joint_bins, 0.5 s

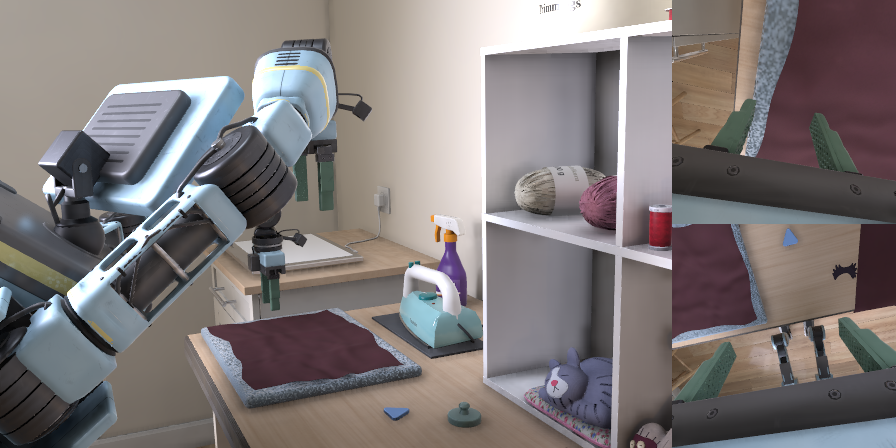R joints 164 0 -85 52 -62 115 -120, 517 3 368, 0 0 -100, 0 -100 0, 110. L joints 136 65 -94 80 94 -94 15, 564 486 70, -1 -1 -100, 0 -100 1, 59. Torso joints 235. Camera 161 -1067 523, 34 92 -17, 94 -35 -4

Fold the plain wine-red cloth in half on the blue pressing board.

128 127 128 127 128 128 127 255 120 129 115 129 128 147 128 98 128
